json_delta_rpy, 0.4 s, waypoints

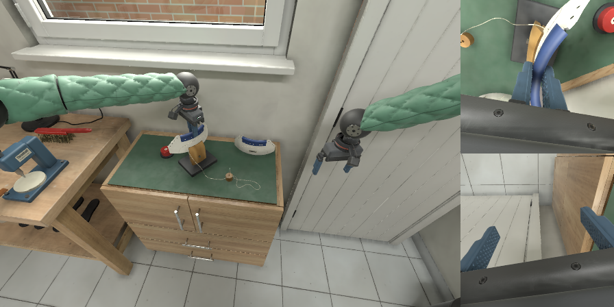R 589 -420 166, 0 0 -100, 0 100 0, 110. L 809 87 201, 2 1 -100, 79 61 2, 15. Base. Camera 146 -10 724, 71 -6 -70, -9 -100 0

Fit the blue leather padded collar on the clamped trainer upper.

{"right": {"position": {"x": 0.2, "y": 0.0, "z": -0.1}}, "left": {"position": {"x": 0.2, "y": 0.1, "z": -0.4}, "grip": 0.34}}
